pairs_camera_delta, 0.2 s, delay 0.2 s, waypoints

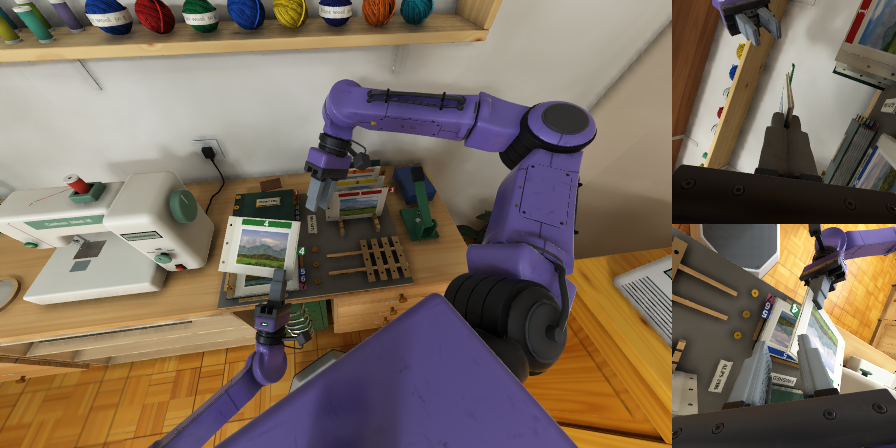R -43 -48 526, -29 86 43, -60 18 -78, 30. L -138 124 558, 11 -98 18, 16 19 97, 4. Base. Head -31 54. Camera 1424, 0 -59 -81

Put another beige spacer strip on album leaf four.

R: position x=+59 y=+41 z=+47 rotation rx=+8.1 ry=+18.4 rz=+6.4 grip=-3 | L: position x=-2 y=+6 z=+25 rotation rx=-18.0 ry=-6.9 rz=-8.3 grip=-4 | base forward=+0 left=+0 turn_left=+0.0 | head pan=+0.2 tilt=+0.0
